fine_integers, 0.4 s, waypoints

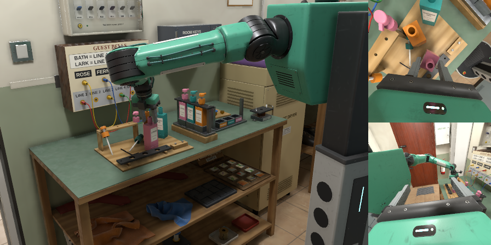R 381 -101 519, -27 96 -7, 96 27 4, 110. L 508 483 147, 19 -18 -96, -68 -73 0, 46. Base. Camera -809 821 594, 88 -33 -32, -36 -93 -2
38146,-10121,51857,-10245,-14113,-10084,11000,50769,48339,14727,28077,-11063,3760,4554,0,0,0

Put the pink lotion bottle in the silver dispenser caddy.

38126,-10135,51860,-10233,-14114,-10097,11000,50735,48415,14693,28061,-11057,3751,0,4,9,0
